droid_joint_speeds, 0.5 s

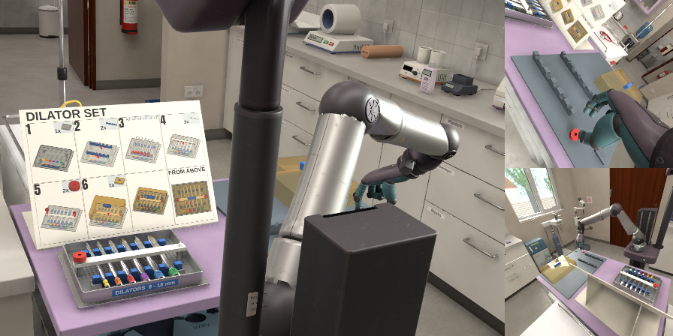R joints 53 38 -23 73 52 82 -111, 369 -434 80, 1 0 -100, 90 43 1, 34, tips 14 22 125, 24 71 125, 6 71 125, -10 41 66, -22 39 60. Torso joints 610. Base. Camera -612 480 679, 80 -47 -36, -48 -87 8

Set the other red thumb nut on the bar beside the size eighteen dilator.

[0.04, 0.08, 0.02, -0.05, -0.01, 0.02, -0.08, 0.65, 0.000, 0.000, 0.000, 0.000, 0.000, 0.000, 0.000, 0.000, 0.000, 0.000, 0.000, 0.000, 0.000, 0.000, 0.000, 0.000, 0.000, 0.000, 0.000]
